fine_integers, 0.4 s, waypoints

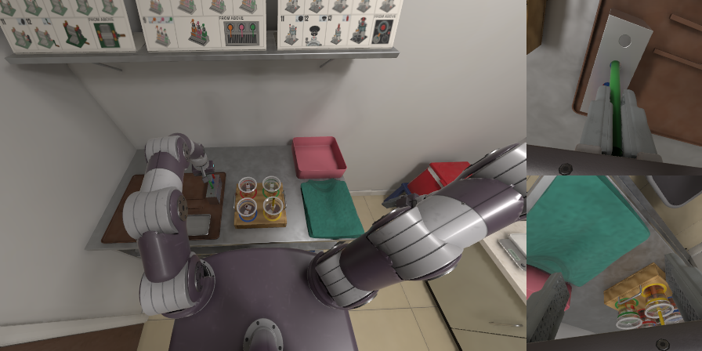R 262 -471 307, 19 31 -93, -85 53 1, 94. L 550 260 182, 9 2 -100, -15 99 1, 11. Base. Camera 17 -4 929, 59 -2 -81, -4 -100 0
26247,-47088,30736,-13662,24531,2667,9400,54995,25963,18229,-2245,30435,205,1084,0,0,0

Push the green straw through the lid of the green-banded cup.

26179,-47114,30739,-13660,24529,2663,9400,54747,24940,27567,-1980,30433,81,812,-6,-3,0
